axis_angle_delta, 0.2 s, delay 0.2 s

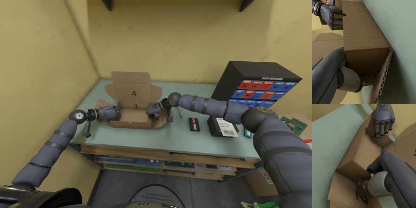R 519 81 36, 14 8 -99, -2 100 8, 0, tips 14 41 124, 17 51 126, 6 45 63, -10 42 56, -22 42 51. L 538 320 34, 76 0 -65, -8 99 -10, 0, tips 15 -41 123, 17 -52 126, 6 -45 64, -10 -43 56, -22 -41 51. Base. Head 7 46. Camera 128 9 572, 69 8 -72, 12 -99 0

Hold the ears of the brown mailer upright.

right position: 0.1 0.1 -0.4; thumb: 0.1 0.5 -0.2; index: 0.1 -0.6 -0.3; middle: 0.0 0.0 0.0; ring: 0.0 0.1 0.0; little: 0.0 0.0 0.0
left position: 0.0 0.1 -0.9; rotation: 0.74 0.57 0.35 0.2; thumb: 0.8 -3.5 -1.9; index: 1.1 4.3 -3.2; middle: 0.0 0.0 -0.1; ring: 0.0 0.0 0.0; little: 0.1 0.0 0.0
base: 0.0 0.0 0.0
